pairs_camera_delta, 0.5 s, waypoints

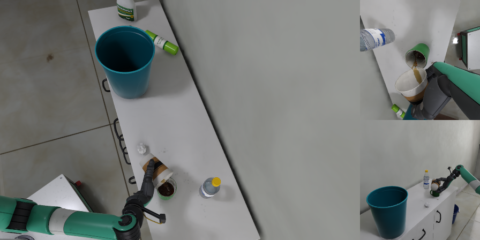R -109 183 1017, 16 -88 44, -8 43 90, 62, tips 22 15 153, 30 99 155, 6 97 154. Camera 1161, 9 -41 -91

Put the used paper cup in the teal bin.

position x=+6 y=+3 z=-8 rotation rx=+6.0 ry=-4.7 rz=+2.7 grip=-4 thumb thumb_x=+0 thumb_y=+2 thumb_z=+0 index index_x=+0 index_y=-1 index_z=+0 middle middle_x=+0 middle_y=-1 middle_z=+0
